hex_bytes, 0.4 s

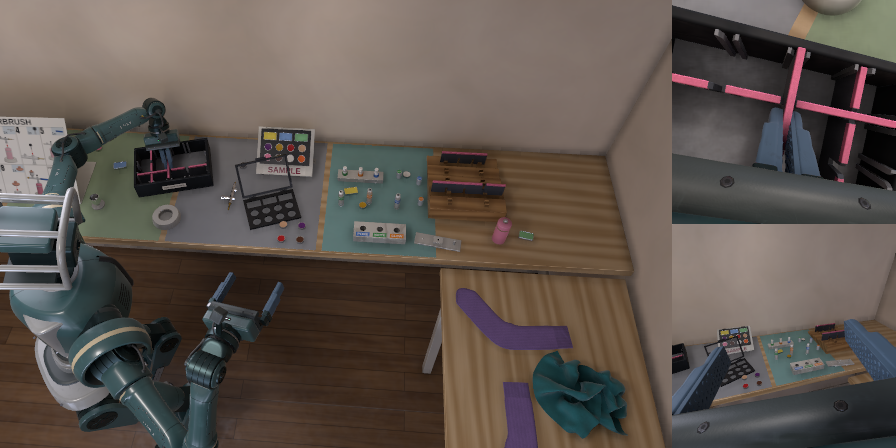R -182 1080 593, 36 7 93, 91 -24 -34, 110. L -594 1527 1309, 8 90 -42, -98 0 -19, 5. Base. Camera 2424, -1 82 57, 100 1 0

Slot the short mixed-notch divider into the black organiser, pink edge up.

8008008008008008000007CF800869800800800FFF800800800
